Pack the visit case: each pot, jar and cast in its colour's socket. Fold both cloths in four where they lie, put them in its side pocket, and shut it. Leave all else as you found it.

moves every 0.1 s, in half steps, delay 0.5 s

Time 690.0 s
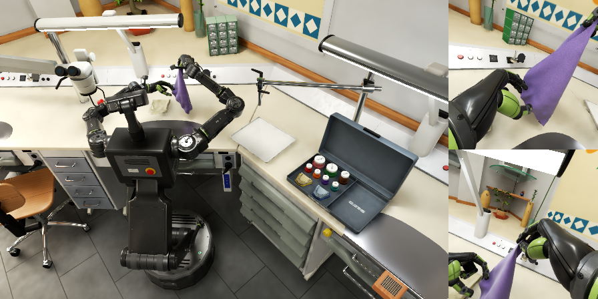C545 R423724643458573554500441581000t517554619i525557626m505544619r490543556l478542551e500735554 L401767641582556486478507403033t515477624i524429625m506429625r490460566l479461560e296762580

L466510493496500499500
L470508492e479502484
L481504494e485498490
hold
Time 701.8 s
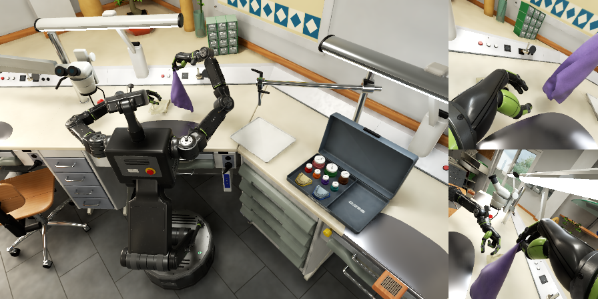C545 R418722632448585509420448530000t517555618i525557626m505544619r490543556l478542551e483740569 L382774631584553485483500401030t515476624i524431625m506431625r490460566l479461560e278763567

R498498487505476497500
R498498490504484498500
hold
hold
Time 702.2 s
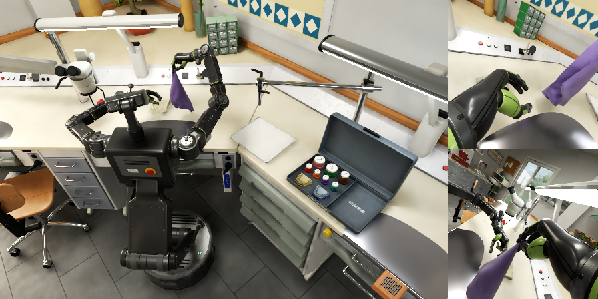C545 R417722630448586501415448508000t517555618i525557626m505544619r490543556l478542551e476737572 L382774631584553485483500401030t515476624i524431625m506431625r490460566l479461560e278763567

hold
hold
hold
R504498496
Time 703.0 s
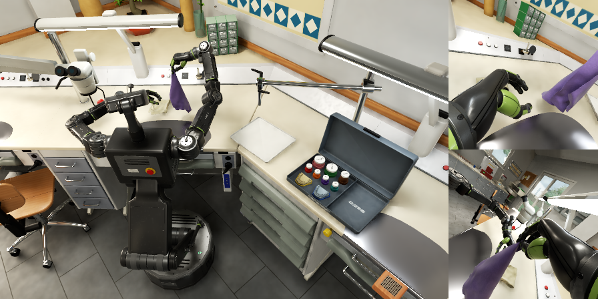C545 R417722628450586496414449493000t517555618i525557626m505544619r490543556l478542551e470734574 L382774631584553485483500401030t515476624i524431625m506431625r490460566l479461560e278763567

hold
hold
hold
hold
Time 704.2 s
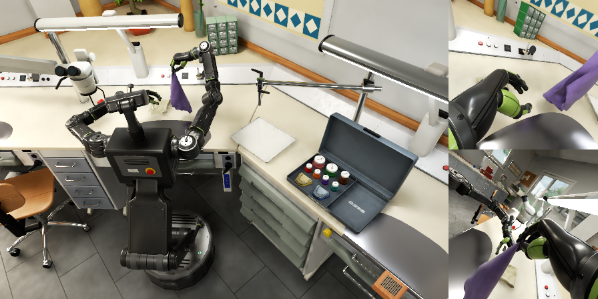C545 R417722628450586496414449493000t517555618i525557626m505544619r490543556l478542551e471734574 L382774631584553485483500401030t515476624i524431625m506431625r490460566l479461560e278763567

hold
hold
hold
hold
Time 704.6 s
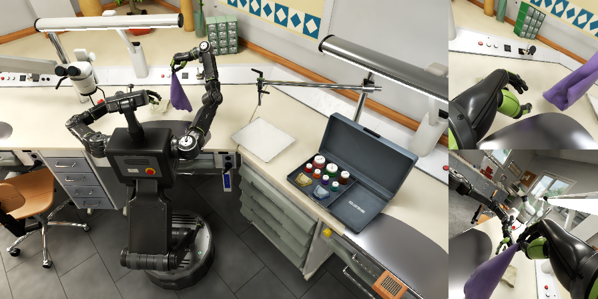C545 R417722628450586496414449493000t517555618i525557626m505544619r490543556l478542551e471734574 L382774631584553485483500401030t515476624i524431625m506431625r490460566l479461560e278763567

hold
hold
hold
hold
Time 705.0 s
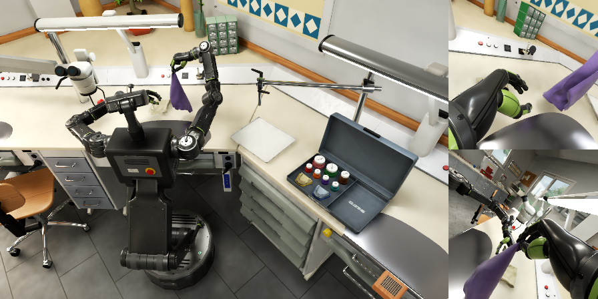C545 R417722628450586496414449493000t517555618i525557626m505544619r490543556l478542551e471734574 L382774631584553485483500401030t515476624i524431625m506431625r490460566l479461560e278763567

hold
hold
L503498500500504500500
L506498503500510500500t500499500
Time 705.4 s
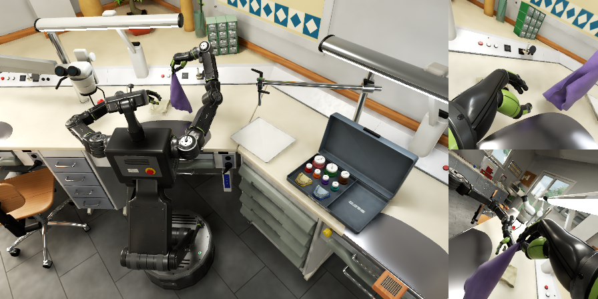C545 R417722628450586496414449493000t517555618i525557626m505544619r490543556l478542551e471734574 L382774631584553485483500401030t515476624i524431625m506431625r490460566l479461560e278763567

L510496504500518500500
L513496506500524500500
L516496506500526500500
L514494505500524500500t500499500
L514494505501524499500t499500500i500501500e535506526
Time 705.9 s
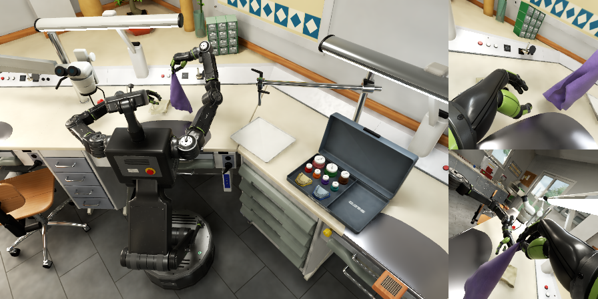C545 R417722628450586496414449493000t517555618i525557626m505544619r490543556l478542551e471734574 L382775632583553484481500402030t515476624i524431625m506431625r490460566l479461560e279763568

L514496505501526499500t499500500
L516496506500526500500t500501500
L516496506500526500500t500499500
L516494506500524500500t501500500m500501500
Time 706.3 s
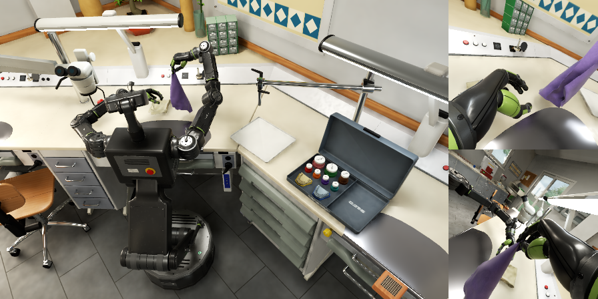C545 R417722628450586496414449493000t517555618i525557626m505544619r490543556l478542551e471734574 L384774633579553470465499406029t515475624i524431625m506431625r490460566l479461560e285766572

L514494505500524500500
L514494505501526501500
L514496505500524500500
L511496502500518500500
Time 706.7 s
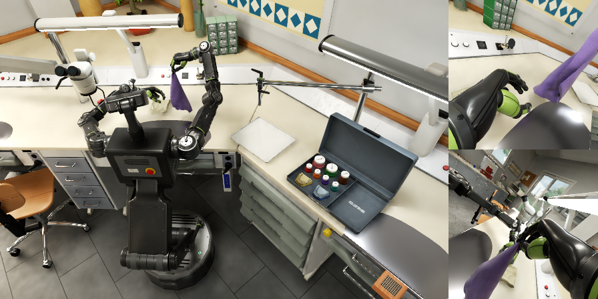C545 R417722628450586496414449493000t517555618i525557626m505544619r490543556l478542551e471734574 L387774634572553455447500415029t515475624i524432625m506431625r490460566l479461560e294767578

L508496500501512499500
hold
hold
hold
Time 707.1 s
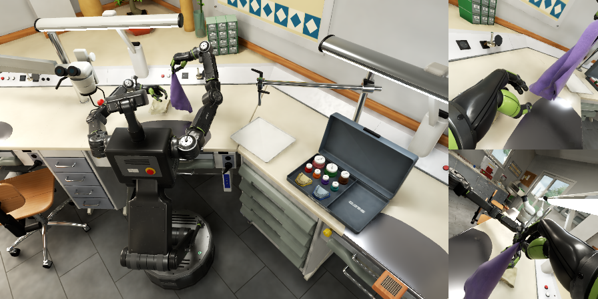C545 R417722628450586496414449493000t517555618i525557626m505544619r490543556l478542551e471734574 L390773636562553442432500426028t515475624i524432625m506432625r490460566l479461560e305766584

hold
hold
L499500499
hold
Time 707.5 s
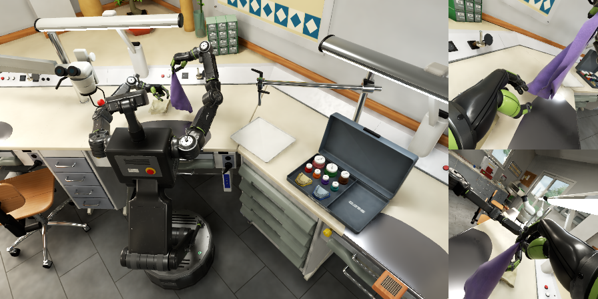C545 R417722628450586496414449493000t517555618i525557626m505544619r490543556l478542551e471734574 L391773636558552438427501432028t515475624i524432625m506432625r490460566l479461560e309765585

hold
hold
L511500491t500499500
L520502486
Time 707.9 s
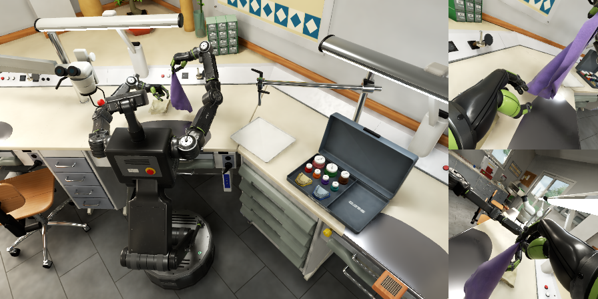C545 R417722628450586496414449493000t517555618i525557626m505544619r490543556l478542551e471734574 L391773636558552438427500432028t515475624i524432625m506432625r490460566l479461560e309765585

L526504483
L525504484
L523504483i500501500
L523502483
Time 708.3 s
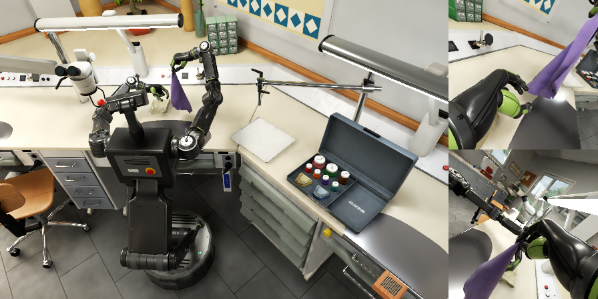C545 R417722628450586496414449493000t517555618i525557626m505544619r490543556l478542551e471734574 L392773636559552438427500431028t515475624i524432625m506432625r490460566l479461560e309766585

L520502483
L517500483t500499500e501498501
L515500484t500495499i499502500m500502500r500500498l500500499
L513496485t499500500i499500500m500500501r500500499l501500500
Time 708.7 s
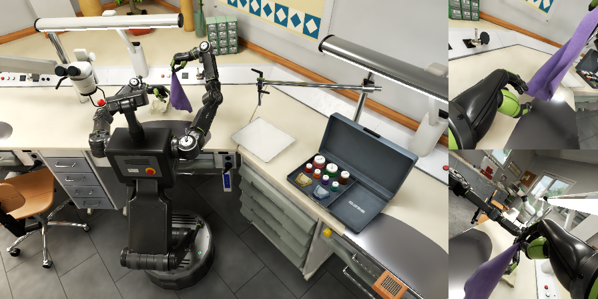C545 R417722628450586496414449493000t517555618i525557626m505544619r490543556l478542551e471734574 L397774633559552438427500431027t516474624i524432625m506432625r490460566l479461560e309767585

L510500485m500501500
L510498485t500501500i501500500r500500501l500500501
L512498487i501500500
L512496487
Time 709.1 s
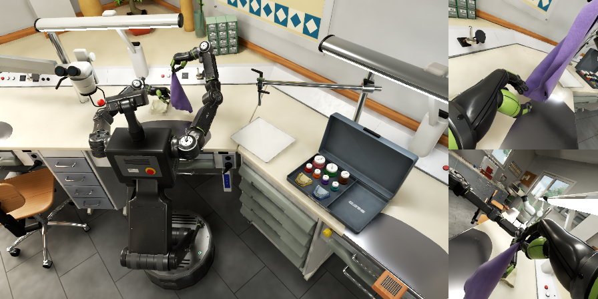C545 R417722628450586496414449493000t517555618i525557626m505544619r490543556l478542551e471734574 L401775629558552438427501432025t516472624i524433625m506433625r490460566l479461559e309767585

L510498485t500501500
L510498485
L507498490
hold
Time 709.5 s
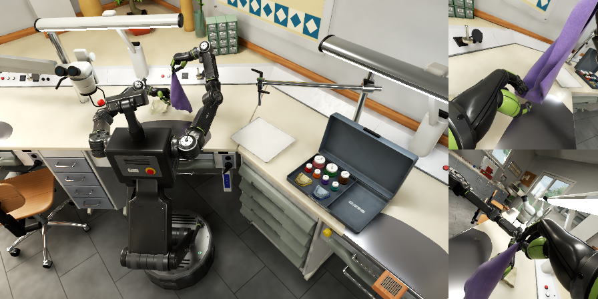C545 R417722628450586496414449493000t517555618i525557626m505544619r490543556l478542551e471734574 L404775627559552438427501432024t515472624i524433625m506433625r490460566l479461560e309768584

hold
hold
hold
hold
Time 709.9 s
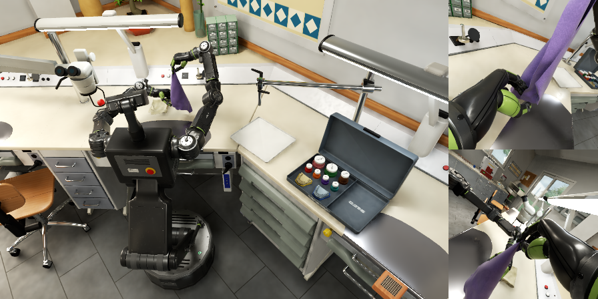C545 R417722628450586496414449493000t517555618i525557626m505544619r490543556l478542551e471734574 L406775624559552438427500431025t515473624i524433625m506433625r490460566l478461560e309769584

L504496493t500499500i500501500m500501500
L508494488t501493499i499504499m500504499r500500498l501500498
L509494484t500497500i499502500m500502500r500500499l501500500
L508496485t501489497i499505499m500505498r500500498l500500498
L505498491500500503500t500499500i500501500m500501500r500500501l500500501
L501498496t499504501i501499501m500498501
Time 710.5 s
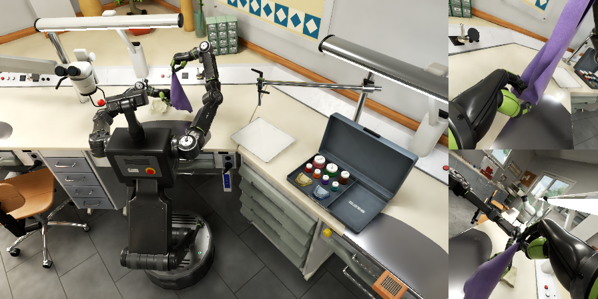C545 R417722628450586496414449493000t517555618i525557626m505544619r490543556l478542551e471734574 L406775624559552438427500431025t515473624i524433625m506433625r490460566l478461560e308769584

L500496497500500500500
Lt500504501m500499500
Lt501495499i499503499m500503499r500500499l500500499
Lt500498500i500502499m500502500r500501500l501500500
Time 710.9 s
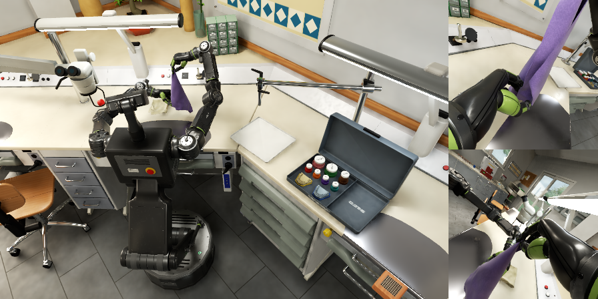C545 R417722628450586496414449493000t517555618i525557626m505544619r490543556l478542551e471734574 L408775622558552438427500431013t516465622i523438625m506438624r490460565l479461558e308769584

Lt500493499i499505499m500503500r500500499l500500499
Lt501488496i499507498m500505498r500500497l500500498
Lt502483494i499509497m500508496l500500497
Lt499503502i501499501m500501501r500500502l500500501
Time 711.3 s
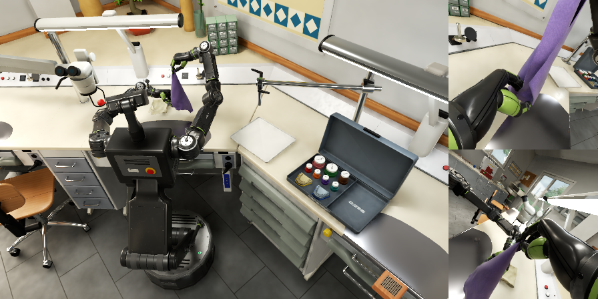C545 R417722628450586496414449493000t517555618i525557626m505544619r490543556l478542551e471734574 L408774622558553438427500431020t515471624i524436626m506436625r490460566l479461560e308768584

Lt499502501i500498501m500500501r500500502l500500501
Lt501491497i499505499m499504499r500499499l500499499
Lt502483493i498509497m499509496r500500497l501499497
Lt502485494i499508497r500500497
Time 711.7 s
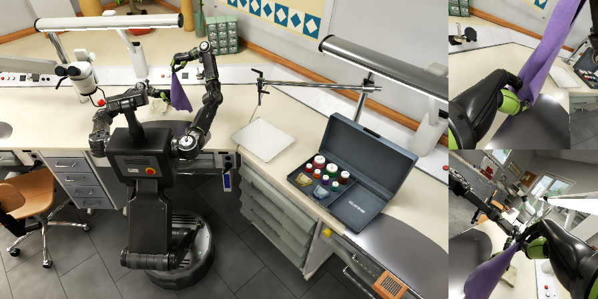C545 R417722628450586496414449493000t517555618i525557626m505544619r490543556l478542551e471734574 L408774622558553438427500431003t516460621i523443624m506441623r490460564l479461558e308768584

Lt502485493i499510496m500508497r500500497l501499498
Lt503481491i498512495m500509496r500500497l500500498
Lt503478488i497514494m500511494l500500498
Lt503477488i497515494m499512494r500499497l500500498
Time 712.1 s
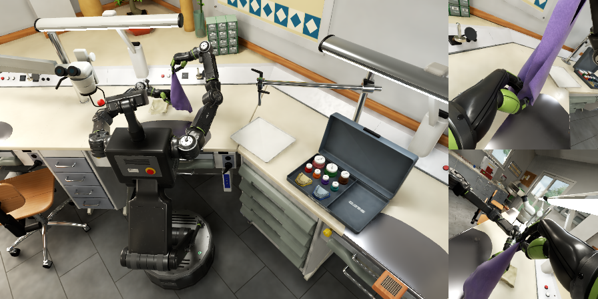C545 R417722628450586496414449493000t517555618i525557626m505544619r490543556l478542551e471734574 L408774622558553438427500431000t516456621i523444624m506445623r490459564l478460557e308768584

Lt504477487r500499497l500499498
Li498516494l500499498
Lt504477487i497516493r499499498
Lm502509495l500499499
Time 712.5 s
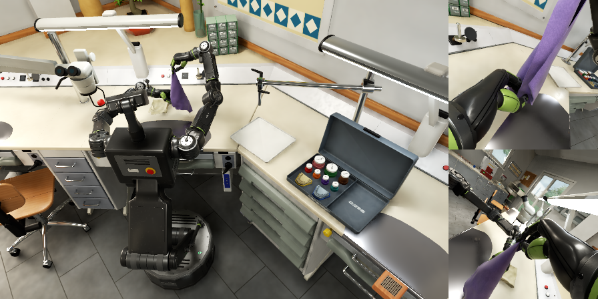C545 R417722628450586496414449493000t517555618i525557626m505544619r490543556l478542551e471734574 L408774622558553438427500431000t516454621i523444624m506447623r490460560l479460554e308768584

Lr500499499
Li497518492r500498499
Lt501479488m498509495
Li495519492
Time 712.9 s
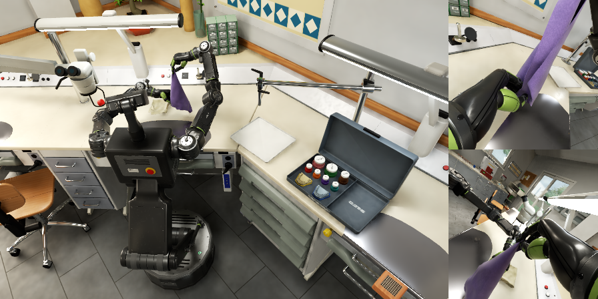C545 R417722628450586496414449493000t517555618i525557626m505544619r490543556l478542551e471734574 L408774622558553438427500431000t517451620i525444625m503452621r490459557l478459552e308768584

Lt498478488
hold
Li493519492
Lt500478487
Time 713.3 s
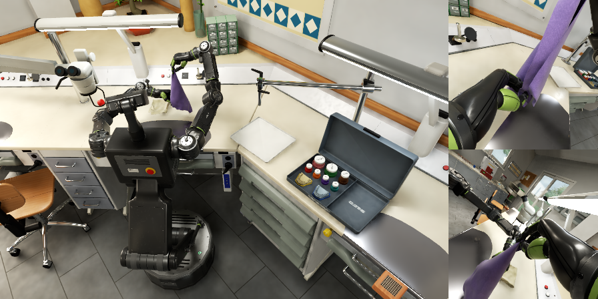C545 R417722628450586496414449493000t517555618i525557626m505544619r490543556l478542551e471734574 L408774622558553438427500432000t521450620i527443625m507452622r490457556l478458551e308768584

Lt500478487i494520491m498507496
Li494521491
hold
Lt498477487i490519492
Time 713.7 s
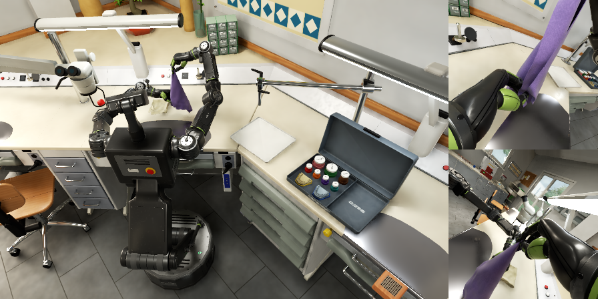C545 R417722628450586496414449493000t517555618i525557626m505544619r490543556l478542551e471734574 L408774622558553438427500431000t520450620i526443626m507454620r490457556l478458551e308768584

hold
Lm499505498
Lt498477487
hold
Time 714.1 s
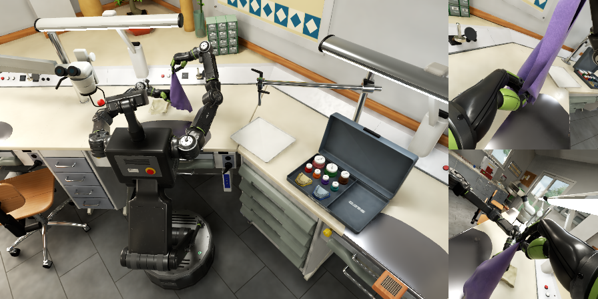C545 R417722628450586496414449493000t517555618i525557626m505544619r490543556l478542551e471734574 L408774622558553438427500431000t522450620i530444626m506456619r490457556l478458551e308768584

hold
hold
hold
hold
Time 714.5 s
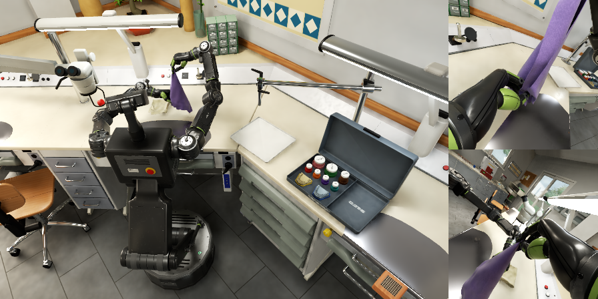C545 R417722628450586496414449493000t517555618i525557626m505544619r490543556l478542551e471734574 L408774622558553438427500431000t521449620i531445626m505459619r490457556l478458551e308768584

hold
hold
R506498500503500497500 L496496504504496501500
R513498504507504495500 L491494513509492502500
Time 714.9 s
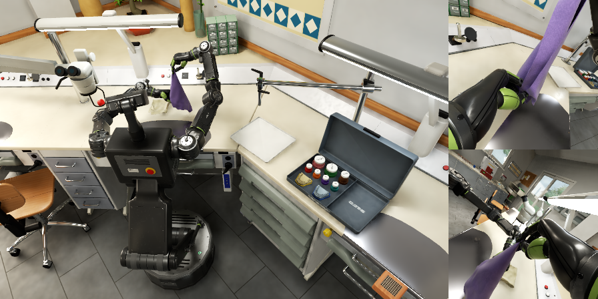C545 R417722628450586496414449493000t517555618i525557626m505544619r490543556l478542551e471734574 L408774622558553438427500431000t519447620i530445626m505459619r490457556l478458551e308768584

R517500508512508495500 L484488524513486504500
R525500511517510493500 L482486529514482505500
R529502513516512491500 L481484534517480505500
R529502513518512489500e526494486 L479482535517480505500
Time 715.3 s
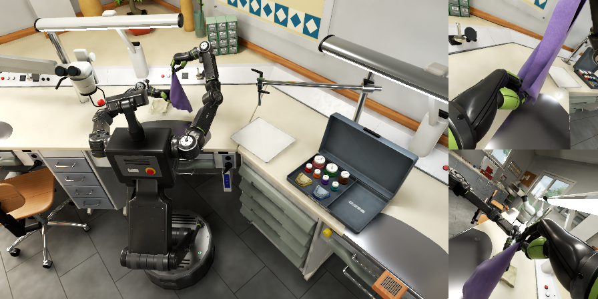C545 R417722628450586496414450493000t517555618i525557626m505544619r490543556l478542551e471734574 L408774622558553438427500431000t519447620i530445626m505459619r490457556l478458551e308768584

R528504511518512492500 L481480536517480505500
R526506513518512492500 L482478535519480506500
R528510514518512492500 L483478534517482508500
R525508514518512492500 L483476534516480506500
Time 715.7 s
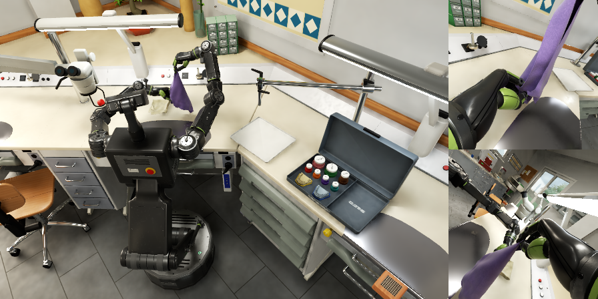C545 R422723631454588507411454494000t517555618i525557626m505544619r490543556l478542551e475734572 L405773628563560450435505424000t519447620i530445626m505459619r490457556l478458551e304765583

R524510516515512492500 L486476533517480505500e492472500
R524512518514512491500 L489478530516482506500
R528512522511512491500 L493476529513482506500
R530514524508512494500 L496476529510482507500
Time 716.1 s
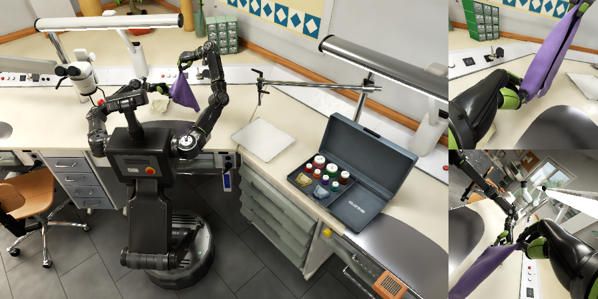C545 R428725635461589522408461496000t517555618i525557626m505544619r490543556l478542551e481734569 L401769637566568468446514417000t519447620i530446626m505459619r490457556l478458551e301760583

R530516527507512493500t502518489 L497476527510482507500
R531518528507512493500 L499474526510482509500
R527516527507510493500 L501472525510484509500
R527520527507510493500 L500472527510484507500
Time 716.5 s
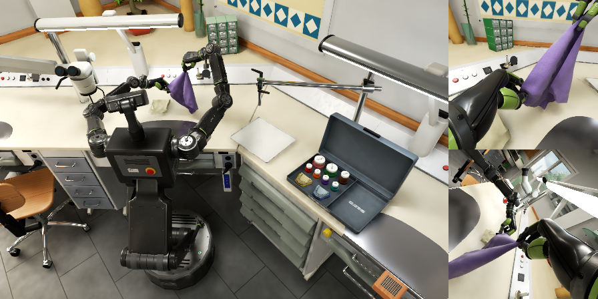C545 R434727640469588535406467501000t517555618i525557626m505544619r490543556l478542551e484736567 L398765645566573486457521412000t519447620i530446626m505459619r490457556l478458551e300755583

R526522528507512493500 L500472527510484507500
R526524528507512493500 L501470525509482508500
R524522527507512493500 L504468525509482508500
R523522528507512493500 L504470525510482509500
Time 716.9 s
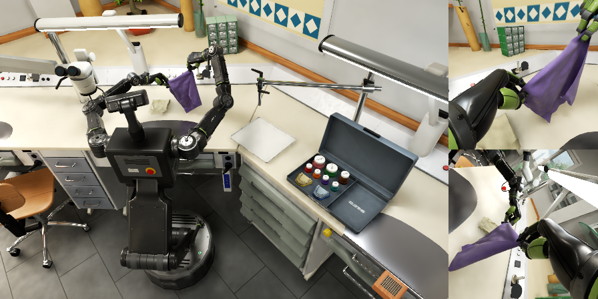C545 R441731647477588542405471508000t517555618i525557626m505544619r490543556l478542551e485737567 L398760652563578500468526409000t519447619i530446626m505459619r490457556l478458551e302749584

R520524529507510493500 L507468525512484508500
R517524529507510493500 L507468525510484507500
R517522529508512491500e497502500 L509472526510482507500e536472508
R516520527507512493500 L510472525510484507500
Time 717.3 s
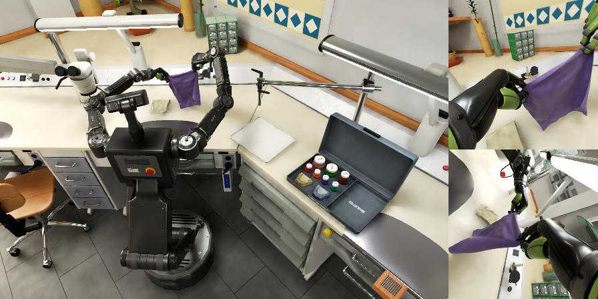C545 R447736654485587547404476514000t517556618i525557626m505544619r490543556l478542551e485738567 L399754659558581513477531408000t519446619i530446626m505459619r490457556l478458551e306744586

R512514519505508494500 L507478517507488507500
R509510511504506496500 L502486510504492504500
R504504504 L499492504m500504497
L494494500
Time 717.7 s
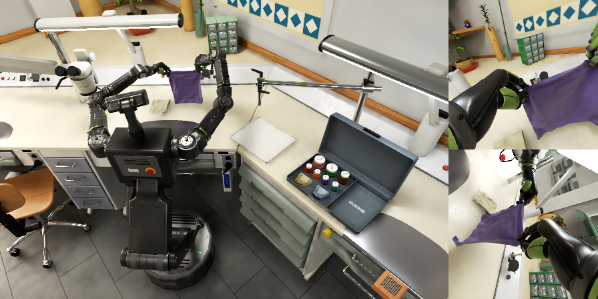C545 R451742661493585552404480521000t517556618i525558626m505544619r490543556l478542551e484739568 L401748665551582525486537408000t519446619i530445626m505459619r490457556l478458551e313738587

hold
hold
hold
hold
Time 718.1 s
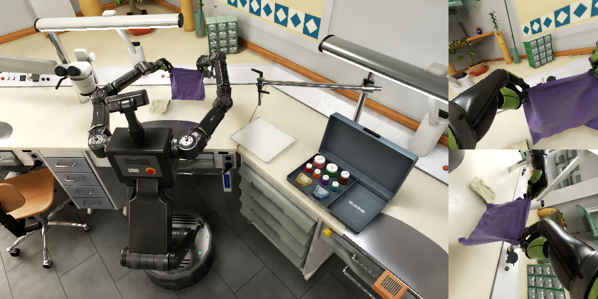C545 R454745665499583555405482525000t517556618i525558626m505544620r490543556l478542551e484740568 L403745670545583533492541409000t519446619i530445626m505459619r490457556l478458551e318735588

hold
hold
hold
hold
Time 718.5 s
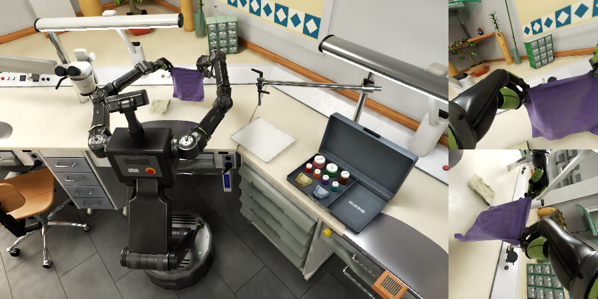C545 R454745665499583555405482525000t517556618i525558626m505544620r490543556l478542551e484740568 L403745670545583533492541409000t519446619i530445626m505458619r490457556l478458551e318735588

hold
hold
hold
hold
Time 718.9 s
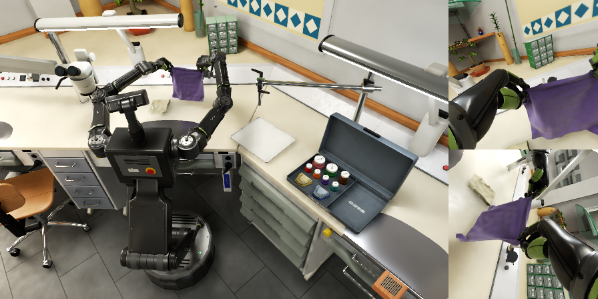C545 R454745665499583555405482525000t517556618i525558626m505544620r490543556l478542551e484740568 L403745670545583533492541409000t519446619i530445626m505458619r490457556l478458551e318735588

hold
hold
hold
hold
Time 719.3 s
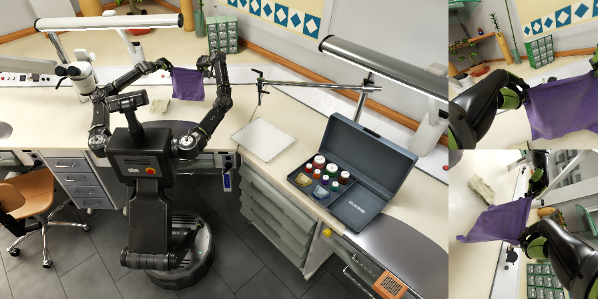C545 R454745665499583555405482525000t517556618i525558626m505544620r490543556l478542551e484740568 L403745670545583533492541409000t519446619i530445626m505458619r490457556l478458551e318735588

hold
hold
hold
hold
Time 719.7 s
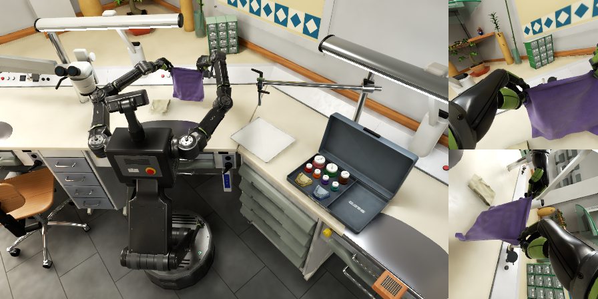C545 R454745665499583555405482525000t517556618i525558626m505544620r490543556l478542551e484740568 L403745670545583533492541409000t519446619i530445626m505458619r490457556l478458551e318735588

hold
hold
R501502501 L496502502
R502506507500502500500 L496508507
